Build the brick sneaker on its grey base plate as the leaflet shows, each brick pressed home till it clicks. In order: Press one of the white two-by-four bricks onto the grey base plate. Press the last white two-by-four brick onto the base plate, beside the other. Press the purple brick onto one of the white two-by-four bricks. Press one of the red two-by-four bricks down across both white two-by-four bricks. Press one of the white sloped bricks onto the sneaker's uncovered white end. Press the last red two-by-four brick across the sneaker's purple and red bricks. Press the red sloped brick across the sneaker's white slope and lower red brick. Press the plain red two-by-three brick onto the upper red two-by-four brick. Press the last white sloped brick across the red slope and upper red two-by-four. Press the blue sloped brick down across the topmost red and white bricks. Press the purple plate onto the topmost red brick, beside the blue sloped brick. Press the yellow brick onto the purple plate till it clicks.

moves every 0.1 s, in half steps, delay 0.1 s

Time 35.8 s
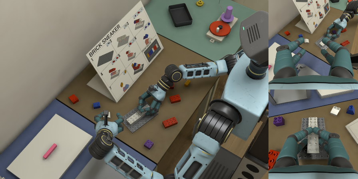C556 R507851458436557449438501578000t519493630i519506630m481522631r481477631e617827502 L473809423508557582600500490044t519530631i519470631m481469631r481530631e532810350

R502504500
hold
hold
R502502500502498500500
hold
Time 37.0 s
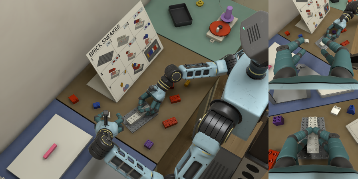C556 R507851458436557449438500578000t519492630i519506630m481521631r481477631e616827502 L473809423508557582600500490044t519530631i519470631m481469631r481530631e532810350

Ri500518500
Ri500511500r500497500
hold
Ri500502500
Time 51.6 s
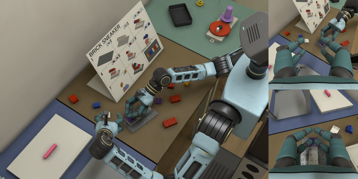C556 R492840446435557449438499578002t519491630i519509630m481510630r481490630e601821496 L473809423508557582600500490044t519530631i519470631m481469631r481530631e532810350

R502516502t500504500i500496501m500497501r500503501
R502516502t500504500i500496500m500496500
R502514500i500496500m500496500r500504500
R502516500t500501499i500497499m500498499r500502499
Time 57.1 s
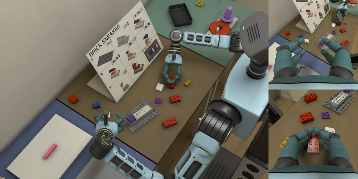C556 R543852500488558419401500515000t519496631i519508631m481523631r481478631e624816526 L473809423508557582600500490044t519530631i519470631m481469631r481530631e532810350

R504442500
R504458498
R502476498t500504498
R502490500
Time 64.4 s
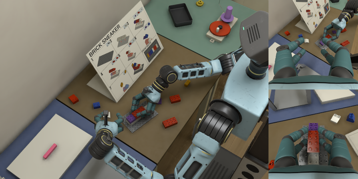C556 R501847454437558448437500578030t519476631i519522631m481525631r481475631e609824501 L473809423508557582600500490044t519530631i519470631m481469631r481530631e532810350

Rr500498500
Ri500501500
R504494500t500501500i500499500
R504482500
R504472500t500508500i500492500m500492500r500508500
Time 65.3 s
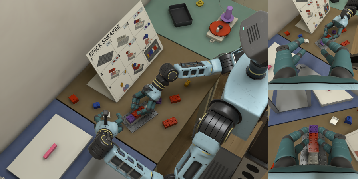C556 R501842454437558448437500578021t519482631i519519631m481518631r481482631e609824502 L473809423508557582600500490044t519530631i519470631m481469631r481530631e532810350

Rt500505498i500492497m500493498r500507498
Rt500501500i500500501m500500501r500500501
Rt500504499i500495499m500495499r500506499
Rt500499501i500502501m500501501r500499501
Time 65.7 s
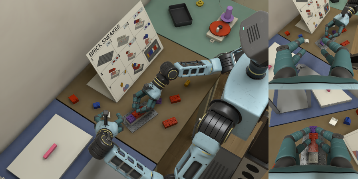C556 R501841454437558448437500578010t519486630i519513630m481513630r481487630e609824502 L473809423508557582600500490044t519530631i519470631m481469631r481530631e532810350

Rt500503499i500494498m500494498r500506498
Rt500499501i500501501m500501501r500500501
Rt500504499i500494498m500494498r500506498
Rt500499501i500502501m500502501r500499501
Rt500503499i500495498m500495498r500505498
Rt500499501i500502501m500502501r500497501
R502500500t500503499i500496499m500496499r500504499
R502506500t500499501i500503502m500502502r500498502
R504512500t500504500i500498501m500498501r500502501
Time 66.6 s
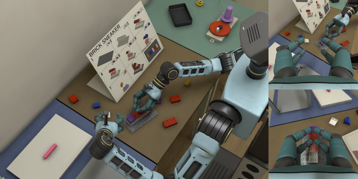C556 R501841454437558448437500578005t519488631i519510630m481510630r481490630e609824502 L473809423508557582600500490044t519530631i519470631m481469631r481530631e532810350

R504516500t500503501i500498501m500498501r500502501
R504516502t500504500m500496500r500504500
R502518502t500504500i500496500m500496500r500505500
R500520500t500504500i500496500m500495500
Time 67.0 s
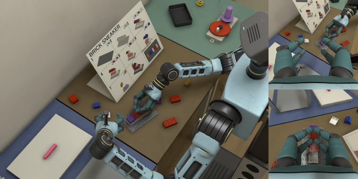C556 R501842454436557448437500578000t519492631i519508631m481509631r481492631e609824502 L473809423508557582600500490044t519530631i519470631m481469631r481530631e532810350

R500520500t500509496i500486494m500485493r500515493
R500520500t500517490i500474484m500473484r500527484
Rt500511494i500483491m500482491r500519491
R502520500t500504499i500494498m500494498r500507498
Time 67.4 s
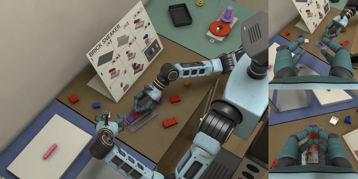C556 R501843454436557448437500578000t519495630i519506631m481506630r481494631e609824502 L473809423508557582600500490044t519530631i519470631m481469631r481530631e532810350

Rt500502500i500496498m500496499r500504499
Rt500502499i500497498m500497499
Rt500502498r500504498
hold
Rt500502499
Rr500503499
R502500502t500498500i500500499m500501500r500499500
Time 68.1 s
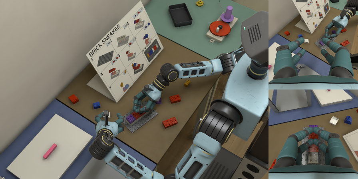C556 R501843454436557448437500578000t519494630i519506631m481506630r481494630e609824502 L473809423508557582600500490044t519530631i519470631m481469631r481530631e532810350

R502474502502498496500t500487501i500512501m500513501r500487501
R506458510510494490500t500479501i500523501m500523501r500477501
R512450520516488482500t500478501i500523501m500523501r500476501
R525460533523482474500t500486500
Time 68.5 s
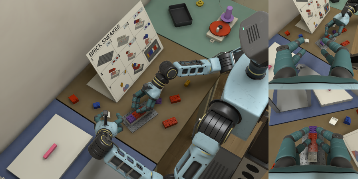C556 R501839455439561449436500577024t519479632i519519632m481520631r481481631e608823503 L473809423508557582600500490044t519530631i519470631m481469631r481530631e532810350

R531474543527480469500i500508499
R537484555529478469500
R541490561531478469500m500501500r500499500
R545496565533478471500
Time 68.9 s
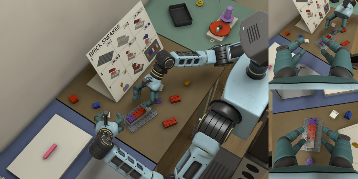C556 R506836462456577454428500569045t519469632i519531631m481531631r481469631e601817508 L473809423508557582600500490044t519530631i519470631m481469631r481530631e532810350

R547500567533478471500t500501500i500499500m500499500r500501500
R547506569533478471500
R549510569535478473500
R549514569535478473500
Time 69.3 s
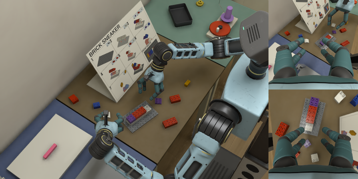C556 R514836473474590465420500560045t519470632i519530631m481530631r481469631e598811515 L473809423508557582600500490044t519530631i519470631m481469631r481530631e532810350

R549518569537478475500
R547524563538478477500
R545532561538478477500
R539538549536480479500
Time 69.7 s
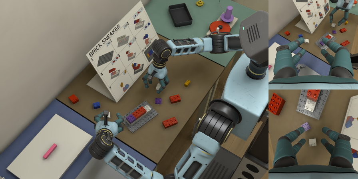C556 R522840484490598482413500549044t519470632i519530631m481530631r481469631e597807519 L473809423508557582600500490044t519530631i519470631m481469631r481530631e532810350

R531542539534482483500
R521534526524486488500
R512520514514492494500
hold
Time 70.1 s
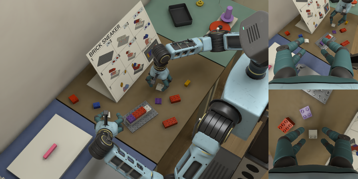C556 R526846491500600499409500540044t519470632i519530631m481530631r481469631e596805521 L473809423508557582600500490044t519530631i519470631m481469631r481530631e532810350

hold
hold
R504522502500502500500
R504544502500504500500t500506500i500495500m500495500r500505500
R506556502e510510498
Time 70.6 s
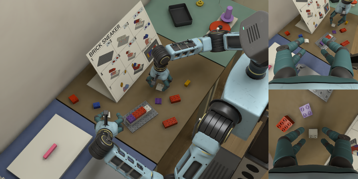C556 R527847491500600500408500540044t519470632i519530631m481530631r481469631e596805521 L473809423508557582600500490044t519530631i519470631m481469631r481530631e532810350

R504552502t500506500i500495500m500495500r500506500 Le496502506
R504534502t500506500i500495500m500494500r500506500
Rt500506500i500495500m500494500r500506500
R502506500t500506500i500495500m500494500r500506500
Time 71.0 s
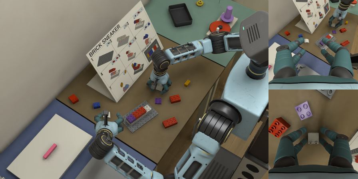C556 R527856491501600500409500541032t519477632i519525631m481525631r481475631e597807520 L473809423508557582599500490044t519530631i519470631m481469631r481530631e532810350

Rt500506500i500495500m500498500r500503500
Rt500506499i500495500m500500499r500500499
Rt500506499i500495500r500500499
Rt500506499i500495500
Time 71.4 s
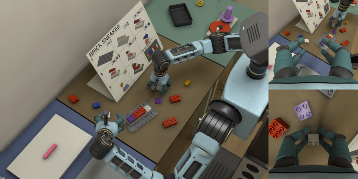C556 R527856491500600500409500541019t519484631i519519631m481523632r481477632e598807520 L473809423508557582600500490044t519530631i519470631m481469631r481530631e532810350

Rt500505500i500495500
Rt500504500i500495500m500501500
Rt500504500i500495500
Rt500504500i500495500r500500501
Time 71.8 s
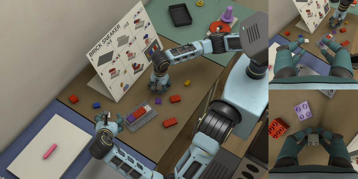C556 R527857491500600500409500541007t519491631i519514631m481523631r481477631e598807520 L473809423508557582600500490044t519530631i519470631m481469631r481530631e532810350

Rt500504500i500495500r500500501
Ri500495500r500500501
Ri500495500r500500499
Rt500502499i500496498m500497499r500506498
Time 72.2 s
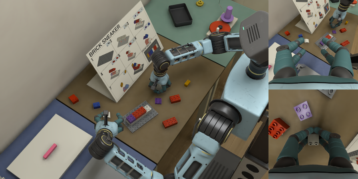C556 R527857491500600500409500541000t519495631i519509631m481524631r481477632e598807520 L473809423508557582600500490044t519530631i519470631m481469631r481530631e532810350

R504496500t500510495i500485492m500484495r500518494
R504478500t500505497i500493496m500492498r500510497
R502458500t500503499i500496498m500496499r500505499
R502444502
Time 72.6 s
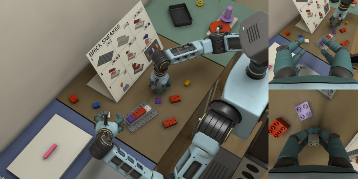C556 R527855491500600500409500541000t519495630i519507631m481523630r481480631e598807520 L473809423508557582600500490044t519530631i519470631m481469631r481530631e532810350

R502442500t500502499i500496498
R502458500i500496498
R502476500t500502499
hold
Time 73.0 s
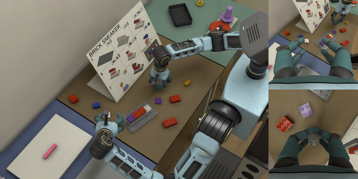C556 R527847491500600500409500541000t519495630i519508631m481523631r481479631e596805521 L473809423508557582600500490044t519530631i519470631m481469631r481530631e532810350

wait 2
Ri500497498
R504498500
R504494498500486500500
R504488494500472500500
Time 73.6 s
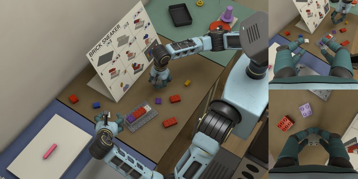C556 R527846491500600500409500541000t519495631i519508630m481523631r481479631e596805521 L473809423508557582600500490044t519530631i519470631m481469631r481530631e532810350

R504484490500460500500i500496499
R504484486500454500500
R504486484500450502500
R502486482500450502500
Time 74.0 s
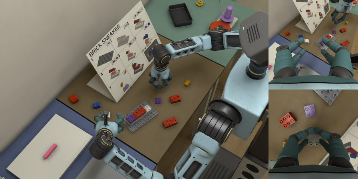C556 R527844490500600500403500523000t519495631i519508630m481523631r481479631e595803522 L473809423508557582600500490044t519530631i519470631m481469631r481530631e532810350

R502488482498450500500
R500488480500450500500
R500490480500452500500
R500492480500452500500
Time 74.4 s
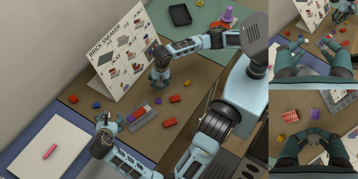C556 R527842487500600500400500495000t519495631i519508631m481523631r481479631e594801522 L473809423508557582600500490044t519530631i519470631m481469631r481530631e532810350

R498492480500450500500
R498492480500450500500
R498492478498450500500
R498494478498450500500
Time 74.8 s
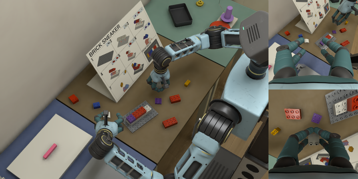C556 R526841484500600500405500467000t519495631i519508631m481523631r481479631e591799522 L473809423508557582600500490044t519530631i519470631m481469631r481530631e532810350

R496494478500452500500
R494496480500452500500
R494496478500450500500
R494496480500450500500
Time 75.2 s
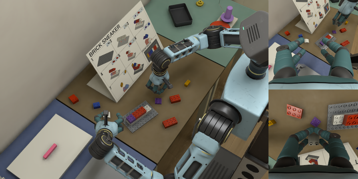C556 R525840480500600500418500442000t519495631i519508631m481523630r481479631e589797521 L473809423508557582600500490044t519530631i519470631m481469631r481530631e532810350

R494496480500450502500
R496496480500452500500
R494498480500452500500
R494498480500450500500
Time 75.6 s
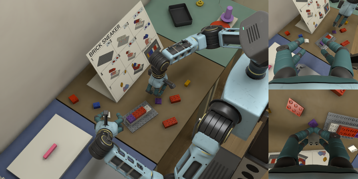C556 R524840476500600500438500422000t519495631i519508631m481523631r481479631e586796519 L473809423508557582600500490044t519530631i519470631m481469631r481530631e532810350

R492498482500450500500
R492498482498450500500
R492498482498450500500
R492498482500450502500
